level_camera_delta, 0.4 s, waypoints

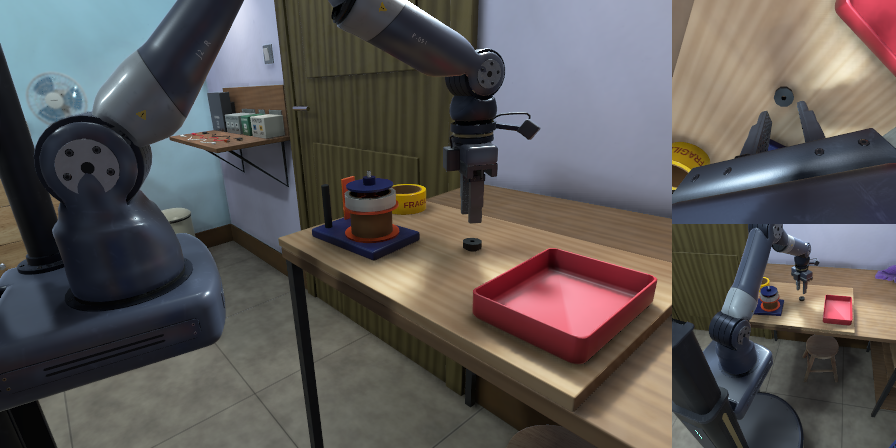R 214 243 683, 1 100 0, -2 0 -100, 38. Base. Camera 1134, -3 34 94, 100 8 0

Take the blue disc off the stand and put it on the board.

R461419515500501501500 B500500500
